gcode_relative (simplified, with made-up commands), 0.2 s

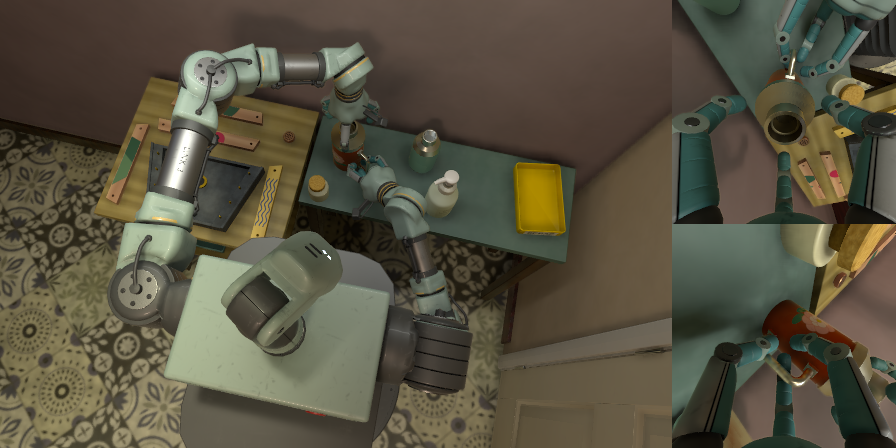R 506 -34 62, 60 52 -60, 50 34 80, 16, tips 0 -16 147, 14 8 147, -13 8 147. L 557 10 167, 0 0 -100, -100 -7 0, 94, tips 0 55 146, 48 -28 146, -48 -28 146. Base. Camera -32 -98 1238, 30 8 -95, 20 -98 -1

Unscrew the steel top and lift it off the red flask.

T1 G91 G1 X0.0 Y0.0 Z0.0 A0.0 B0.0 C0.0 S15.9
T2 G91 G1 X0.0 Y0.0 Z0.0 A0.0 B0.0 C0.0 S94.6
